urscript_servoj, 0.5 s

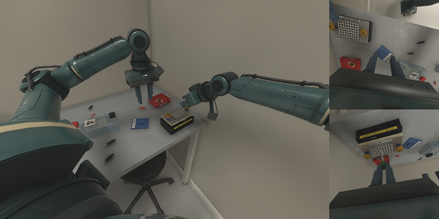R joints 101 -8 -103 64 108 -37 -3, 518 243 152, 22 67 -71, -95 32 0, 10. L joints 86 72 -65 108 96 -110 107, 400 363 191, 1 0 -100, -93 36 -1, 35. Torso joints 314. Base. Head 36 37. Camera 100 51 456, 65 47 -60, 58 -81 0
servoj([1.7547, -0.1341, -1.8064, 1.1253, 1.8892, -0.6390, -0.0511]) # right
rq_move(231) # right
servoj([1.5076, 1.2535, -1.1324, 1.8932, 1.6750, -1.9264, 1.8600]) # left
rq_move(173) # left
set_torso([0.314])
set_base([0.000, 0.000, 0.0000])
set_head([0.6230, 0.6432])

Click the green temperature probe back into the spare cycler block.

servoj([1.7275, -0.1407, -1.8192, 1.1187, 1.8691, -0.6182, -0.0498]) # right
rq_move(254) # right
set_base([0.000, 0.000, 0.0002])
